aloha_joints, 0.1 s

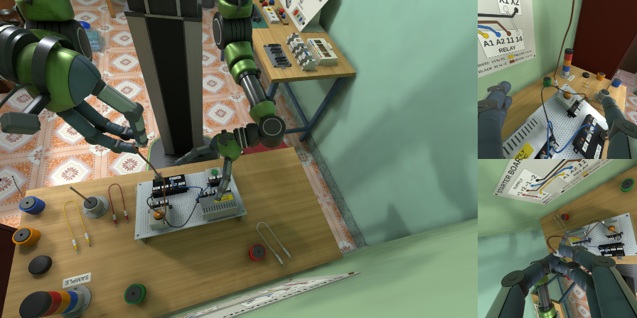R joints -8 13 120 68 -86 128, 522 18 502, 19 58 -79, -4 -80 -59, 0, tips 0 -5 144, 12 10 146, -12 1 144. L joints 17 -10 91 72 -101 1, 472 109 247, 66 -67 -34, -71 -70 0, 126, tips 0 75 146, 12 -74 147, -12 -74 146. Torso joints 828. Base. Camera 733 119 801, -49 16 -86, 9 99 13
[0.290, -0.172, 1.591, 1.265, -1.758, 0.016, 1.00, 0.000, 0.075, 0.146, 0.012, -0.074, 0.147, -0.012, -0.074, 0.146, -0.133, 0.227, 2.091, 1.195, -1.507, 2.233, 0.00, 0.000, -0.005, 0.144, 0.012, 0.010, 0.146, -0.012, 0.001, 0.144, 0.828, 0.000, 0.000, 0.000]

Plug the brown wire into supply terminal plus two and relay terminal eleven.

[0.289, -0.172, 1.591, 1.265, -1.758, 0.016, 1.00, 0.000, 0.074, 0.145, 0.012, -0.075, 0.147, -0.012, -0.074, 0.146, -0.133, 0.227, 2.092, 1.195, -1.507, 2.233, 0.00, 0.000, 0.008, 0.138, 0.012, -0.010, 0.136, -0.012, -0.006, 0.140, 0.828, 0.000, 0.000, 0.000]
